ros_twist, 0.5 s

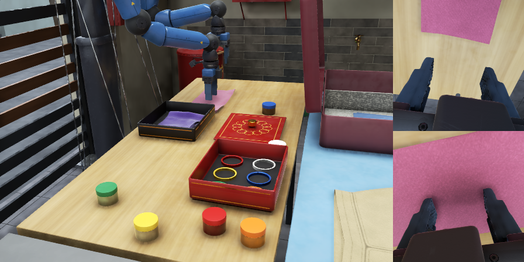R 374 80 24, 0 0 -100, -1 -100 0, 63. L 366 231 143, 0 0 -100, -100 0 0, 63. Base. Camera 846 -1422 526, -31 86 -39, 94 33 -4

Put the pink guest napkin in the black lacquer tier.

right_twist: {linear: {x: -0.001, y: 0.001, z: -0.030}, angular: {x: -0.01, y: 0.00, z: 0.01}}
right_gripper: {position: 0.053}
left_twist: {linear: {x: 0.000, y: 0.000, z: 0.000}, angular: {x: 0.00, y: 0.00, z: 0.00}}
left_gripper: {position: 0.063}
cmd_vel: {linear: {x: 0.000, y: 0.000}, angular: {z: 0.000}}
